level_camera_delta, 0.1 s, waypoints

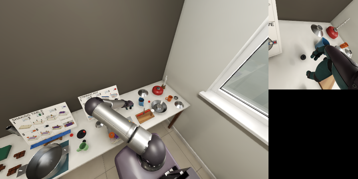R -62 876 585, 0 100 -1, 54 1 84, 44, tips 15 17 124, 24 76 125, 6 76 126, -10 40 66, -21 39 60. Base. Camera 989, 0 71 71, 100 0 0

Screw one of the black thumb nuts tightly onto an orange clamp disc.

R522538543501502500499t500500500i500500500m500499500r500499499l501500500 B500500500
